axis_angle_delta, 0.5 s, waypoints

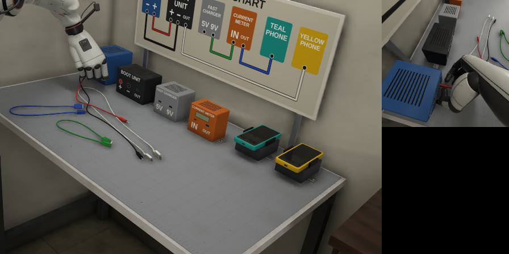R 611 591 43, 30 46 -84, 27 -88 -39, 9, tips 24 45 155, 25 87 157, 9 62 99, -14 58 87, -31 56 79. Base. Camera 128 -1012 674, 45 78 -44, 89 -44 14

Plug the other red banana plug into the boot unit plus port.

position: -0.5 -0.4 1.0; gripper: 0.7; thumb: 0.1 0.2 0.0; index: 0.0 0.0 -0.1; middle: 0.0 -0.1 0.7; ring: 0.0 -0.1 0.6; little: 0.1 0.0 0.4
base: 0.0 0.0 0.0
